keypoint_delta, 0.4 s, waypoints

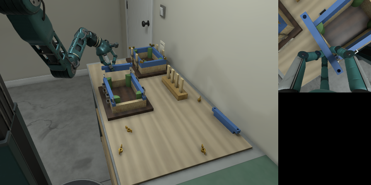R -166 545 1076, 34 94 -1, -73 26 -64, 11, tips 0 -7 148, 21 12 155, -8 4 148. Base. Camera 709, -1 56 83, 100 2 0

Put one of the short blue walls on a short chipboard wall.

R501520501490504489508497499t500504498i473485485m510494494 B500500500
